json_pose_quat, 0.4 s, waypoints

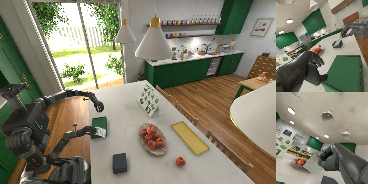R 496 -192 200, 88 -11 -46, 42 -25 87, 0, tips 15 43 124, 20 55 125, 4 53 125, -12 49 121, -28 52 110. L 553 93 179, 4 -49 -87, -53 73 -44, 31, tips 15 -24 125, 21 -70 125, 4 -70 125, -12 -71 121, -27 -73 109. Base. Camera 613 -997 1042, 30 80 -53, 93 -36 -1
{"right": {"position": [0.496, -0.192, 0.200], "rotation": [0.354, 0.692, 0.501, 0.381], "gripper": 0.000, "thumb": [0.015, 0.043, 0.124], "index": [0.020, 0.055, 0.125], "middle": [0.004, 0.053, 0.125], "ring": [-0.012, 0.049, 0.121], "little": [-0.028, 0.052, 0.110]}, "left": {"position": [0.553, 0.093, 0.179], "rotation": [0.049, 0.272, -0.928, 0.249], "gripper": 0.031, "thumb": [0.015, -0.024, 0.125], "index": [0.021, -0.070, 0.125], "middle": [0.004, -0.070, 0.125], "ring": [-0.012, -0.071, 0.121], "little": [-0.027, -0.073, 0.109]}, "base": [0.000, 0.000, 0.000]}

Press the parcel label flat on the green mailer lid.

{"right": {"position": [0.482, -0.093, 0.190], "rotation": [0.358, 0.693, 0.479, 0.403], "thumb": [0.015, 0.052, 0.121], "index": [0.020, 0.047, 0.122], "middle": [0.004, 0.049, 0.122], "ring": [-0.012, 0.049, 0.120]}, "left": {"position": [0.551, 0.088, 0.179], "rotation": [0.051, 0.268, -0.929, 0.249], "gripper": 0.032, "thumb": [0.015, -0.023, 0.125], "ring": [-0.012, -0.071, 0.122], "little": [-0.027, -0.072, 0.109]}}
